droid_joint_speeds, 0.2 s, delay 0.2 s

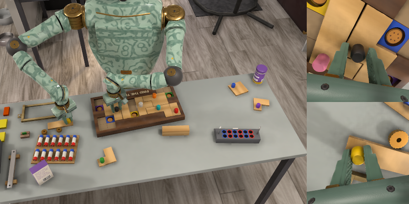R joints 82 58 -112 110 -130 73 -7, 385 -290 890, 1 1 -100, 71 -71 0, 20. L joints 75 4 -102 100 98 -97 -21, 319 -44 913, -1 1 -100, 50 -86 -1, 30. Torso joints 410. Base. Camera 1363 161 2195, -65 -1 -76, -2 100 1

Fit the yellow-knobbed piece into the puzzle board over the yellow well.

[0.33, 0.08, 0.09, 0.35, 0.03, 0.47, 0.11, 1.00, 0.28, 0.15, 0.08, 0.31, 0.27, -0.10, 0.17, 0.73, 0.000, 0.000, 0.000, 0.00]
